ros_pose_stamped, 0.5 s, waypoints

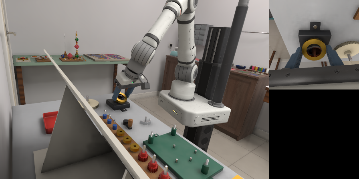R 515 166 53, 17 -42 -89, 94 34 1, 57. Camera 738 821 323, -38 -87 -32, -93 36 10
pose: {position: {x: 0.5152, y: 0.1659, z: 0.0525}, orientation: {x: 0.559, y: 0.796, z: -0.129, w: 0.194}}
gripper: {position: 0.0570}

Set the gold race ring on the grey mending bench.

pose: {position: {x: 0.5152, y: 0.1649, z: 0.0652}, orientation: {x: 0.559, y: 0.796, z: -0.126, w: 0.192}}
gripper: {position: 0.0475}
